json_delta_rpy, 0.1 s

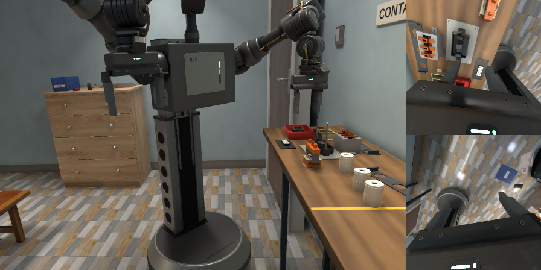R 448 -472 1064, 0 0 -100, 0 -100 0, 110. L 537 114 976, -1 0 -100, -69 -72 0, 57. Base. Camera 1037 -747 1160, -76 60 -27, 63 78 -5

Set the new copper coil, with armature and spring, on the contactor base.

{"left": {"position": {"x": 14.2, "y": -17.2, "z": -2.8}}}
